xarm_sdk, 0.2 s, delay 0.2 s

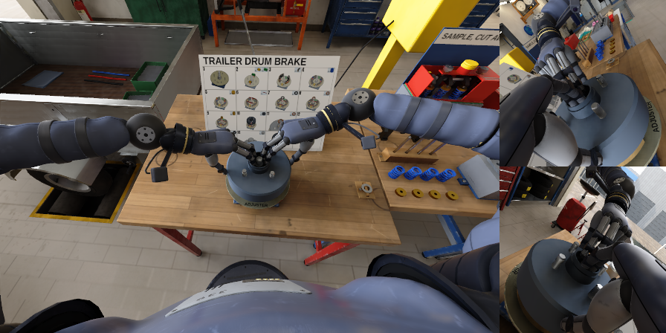R 407 -127 990, -8 40 -91, -4 91 40, 65, tips 15 6 125, 22 86 126, 9 87 126, -10 43 56, -22 42 51. L 399 -12 992, -3 -40 -92, -8 91 -40, 65, tips 12 -6 125, 23 -86 125, 8 -86 126, -10 -42 56, -22 -42 51. Base. Head -7 56. Camera 124 -9 1398, 55 -7 -83, -13 -99 0
right.set_servo_cartesian([406.8, -127.0, 990.2, 156.1, -3.6, -176.2])
right.set_gripper_position(574)
right.move_thumb(15.3, 6.4, 124.7)
right.move_index(21.9, 85.7, 125.6)
right.move_middle(8.6, 86.7, 125.9)
right.move_ring(-10.4, 43.3, 56.0)
right.move_little(-22.1, 41.8, 50.5)
left.set_servo_cartesian([399.1, -12.3, 992.3, -156.6, -3.6, -176.4])
left.set_gripper_position(572)
left.move_thumb(12.1, -6.3, 125.0)
left.move_index(22.8, -86.0, 125.5)
left.move_middle(8.4, -85.8, 125.7)
left.move_ring(-10.4, -42.1, 56.0)
left.move_little(-22.2, -42.3, 50.9)
base.move(0.0, 0.0, 0.0)
head.move(-7.2, 56.1)

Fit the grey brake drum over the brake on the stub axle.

right.set_servo_cartesian([405.6, -127.9, 979.2, 154.0, -3.2, -176.1])
right.set_gripper_position(446)
right.move_thumb(21.8, 72.3, 96.7)
right.move_index(21.4, 53.6, 119.6)
right.move_middle(5.0, 53.2, 114.2)
right.move_ring(-10.7, 42.8, 55.7)
right.move_little(-21.7, 41.8, 50.4)
left.set_servo_cartesian([398.7, -11.9, 983.4, -153.8, -3.3, -176.1])
left.set_gripper_position(441)
left.move_thumb(22.2, -71.9, 97.8)
left.move_index(21.6, -53.8, 119.2)
left.move_middle(5.3, -54.1, 114.9)
left.move_ring(-10.6, -42.3, 55.8)
left.move_little(-21.8, -42.3, 50.7)
base.move(-0.1, 0.0, 0.0)
head.move(-7.1, 56.1)
